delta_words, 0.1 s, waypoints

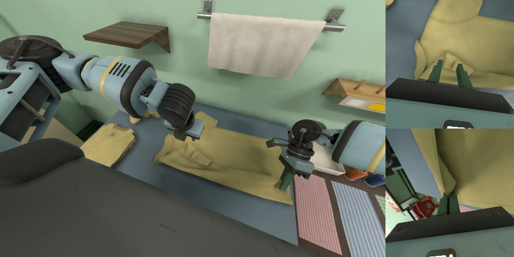R 321 485 125, -20 80 -57, 27 61 75, 3. L -16 394 277, 9 96 26, 92 1 -38, 34. Base. Head 20 52. Camera 515, 0 78 62, 100 0 0

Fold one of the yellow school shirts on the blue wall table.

R right 0 tipaway 1 close 3 L right 8 down 46 near 24 tipaway 13 cw 3 tipright 4 close 6 B500500500 E500499
